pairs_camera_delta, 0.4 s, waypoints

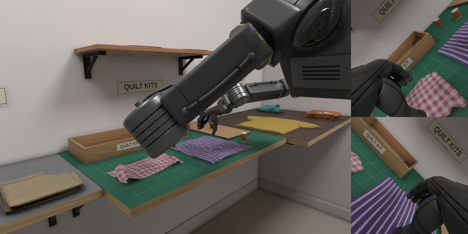R 129 53 991, -14 94 32, -74 -31 60, 55, tips 12 5 104, 18 73 105, 3 73 105, -11 73 102, -23 75 92. L -27 83 852, -10 93 35, 57 34 -75, 55, tips 12 -5 105, 18 -73 106, 3 -73 105, -11 -73 103, -24 -75 92. Base. Camera 336, -2 -98 -19

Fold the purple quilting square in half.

R: position x=+98 y=-4 z=+126 rotation rx=-8.2 ry=+2.0 rz=-8.6 grip=+1 thumb thumb_x=+0 thumb_y=+0 thumb_z=+0 index index_x=+0 index_y=+0 index_z=+0 middle middle_x=+0 middle_y=+0 middle_z=+0 ring ring_x=+0 ring_y=+1 ring_z=+0 little little_x=+0 little_y=+0 little_z=+0 | L: position x=+94 y=-4 z=+124 rotation rx=-9.5 ry=+1.8 rz=-6.6 grip=+1 thumb thumb_x=+0 thumb_y=+0 thumb_z=+0 index index_x=+0 index_y=+0 index_z=+0 middle middle_x=+0 middle_y=+0 middle_z=+0 ring ring_x=+0 ring_y=+0 ring_z=+0 little little_x=+0 little_y=+0 little_z=+0 | base forward=+0 left=+0 turn_left=+0.0
